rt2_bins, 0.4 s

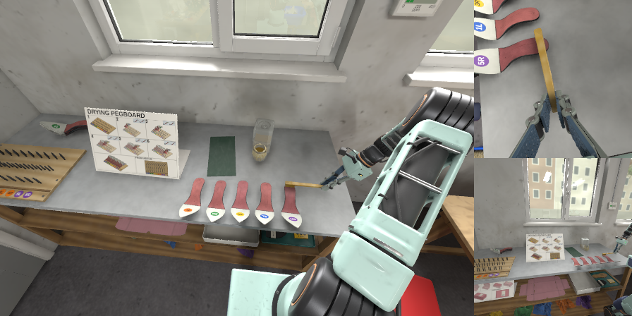R 499 -193 50, -5 45 -89, 100 -2 -6, 13. Base. Head 6 49. Camera -2 143 758, 66 7 -75, 10 -99 0

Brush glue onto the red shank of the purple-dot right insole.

0 78 130 126 126 82 129 238 128 128 128 128 128
